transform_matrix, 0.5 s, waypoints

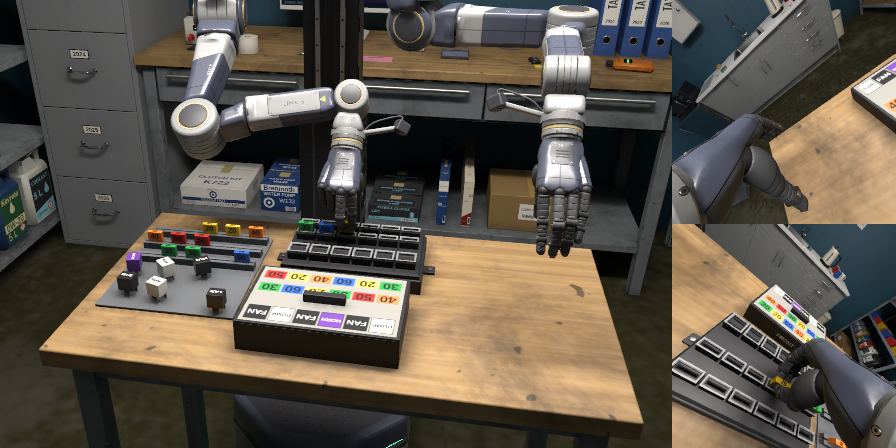R 377 125 962, 4 0 -100, 100 1 4, 3, tips 14 36 124, 23 54 125, 5 54 125, -10 43 56, -22 41 51. L 547 455 1071, 0 -1 -100, -100 -1 0, 96, tips 15 12 123, 21 -106 124, 4 -106 125, -13 -107 122, -28 -104 102. Base. Camera 1526 317 1566, -87 -16 -46, -19 98 0
right matrix: -0.009 0.999 0.037 0.377 1.000 0.009 0.001 0.125 0.000 0.037 -0.999 0.962; gripper: 0.003; thumb: 0.014 0.036 0.124; index: 0.023 0.054 0.125; middle: 0.005 0.054 0.125; ring: -0.010 0.043 0.056; little: -0.022 0.041 0.051
left matrix: 0.014 -1.000 -0.004 0.547 -1.000 -0.014 -0.008 0.455 0.008 0.004 -1.000 1.071; gripper: 0.096; thumb: 0.015 0.012 0.123; index: 0.021 -0.106 0.124; middle: 0.004 -0.106 0.125; ring: -0.013 -0.107 0.122; little: -0.028 -0.104 0.102
base: 0.000 0.000 0.000

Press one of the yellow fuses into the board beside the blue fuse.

right matrix: -0.018 0.999 0.035 0.377 1.000 0.018 0.001 0.124 0.000 0.035 -0.999 0.955; gripper: 0.000; thumb: 0.018 0.070 0.106; index: 0.020 0.036 0.116; middle: 0.004 0.037 0.114; ring: -0.010 0.043 0.057; little: -0.021 0.041 0.052
left matrix: 0.014 -1.000 -0.004 0.548 -1.000 -0.014 -0.007 0.454 0.007 0.004 -1.000 1.071
